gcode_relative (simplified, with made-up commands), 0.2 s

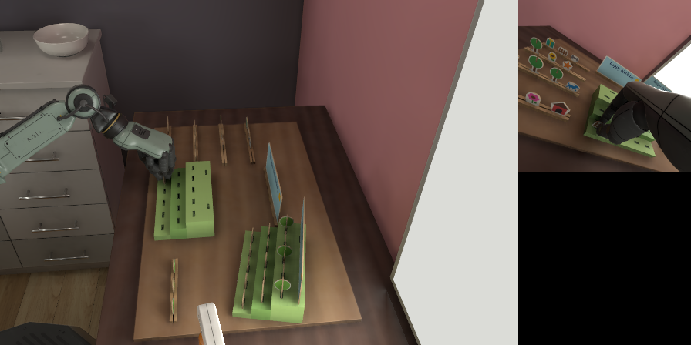R 477 -240 49, 9 -10 -99, 49 -86 13, 0, tips 20 47 149, 22 66 150, 8 54 76, -14 51 67. Base. Camera -143 -947 797, 65 43 -63, 58 -82 3

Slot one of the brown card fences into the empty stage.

G91 G1 X-1.8 Y1.5 Z2.8
M100 (thumb) -0.2 -6.8 0.2
M100 (index) -1.0 5.7 0.1
M100 (middle) 0.0 -1.0 3.2
M100 (ring) 0.0 -0.2 2.6
